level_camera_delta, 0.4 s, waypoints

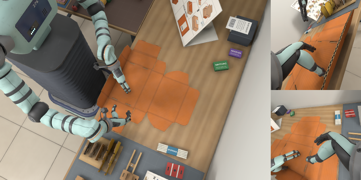R -164 1083 298, 3 55 83, 81 48 -34, 54, tips 12 6 104, 18 73 105, 4 73 105. L -178 1186 460, 7 99 -10, -58 12 81, 81, tips 13 9 104, 18 -88 105, 4 -90 105. Base. Camera 1212, -9 94 34, 100 9 0

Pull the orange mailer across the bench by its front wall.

R522501464523519515501t500499500i500500500m500500500 L454501521500500500500t500500500i500499500m500500500 B500501500
